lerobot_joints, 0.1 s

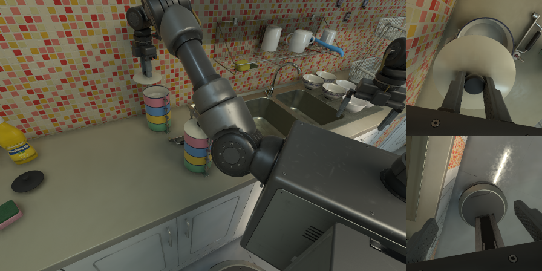R joints 152 -6 -134 99 -27 53 -158, 457 -7 322, 0 0 -100, 0 -100 0, 110. L joints -24 134 -33 61 -47 64 66, 341 787 291, -1 0 -100, -30 -95 0, 27. Torso joints 724. Base. Camera -256 186 678, 67 34 -66, 51 -86 7
{"right_j1.pos": 151.5, "right_j2.pos": -6.5, "right_j3.pos": -134.4, "right_j4.pos": 99.2, "right_j5.pos": -26.8, "right_j6.pos": 52.8, "right_j7.pos": -158.2, "right_grip.pos": 100, "left_j1.pos": -24.4, "left_j2.pos": 133.9, "left_j3.pos": -33.2, "left_j4.pos": 60.5, "left_j5.pos": -47.4, "left_j6.pos": 63.6, "left_j7.pos": 66.1, "left_grip.pos": 24, "t1.pos": 724.4, "forward.pos": 0.0, "left.pos": 0.0, "turn_left.pos": 0.0}

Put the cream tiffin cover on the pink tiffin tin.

{"right_j1.pos": 151.5, "right_j2.pos": -6.5, "right_j3.pos": -134.3, "right_j4.pos": 99.2, "right_j5.pos": -26.8, "right_j6.pos": 52.9, "right_j7.pos": -158.1, "right_grip.pos": 100, "left_j1.pos": -24.8, "left_j2.pos": 133.6, "left_j3.pos": -28.3, "left_j4.pos": 64.1, "left_j5.pos": -48.3, "left_j6.pos": 59.5, "left_j7.pos": 69.5, "left_grip.pos": 0, "t1.pos": 724.3, "forward.pos": 0.0, "left.pos": 0.0, "turn_left.pos": 0.0}
